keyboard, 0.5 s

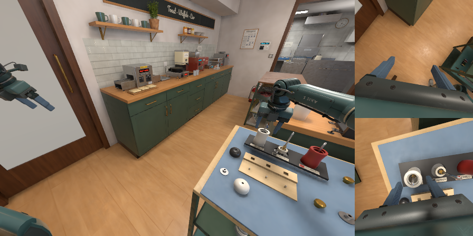R 424 330 463, 11 98 14, 79 0 -61, 62. L -589 218 465, 10 92 37, 97 -1 -24, 96. Base. Camera 1310, 0 51 86, 100 0 0

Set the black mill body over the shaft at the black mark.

R> a10 r83 s59 q3
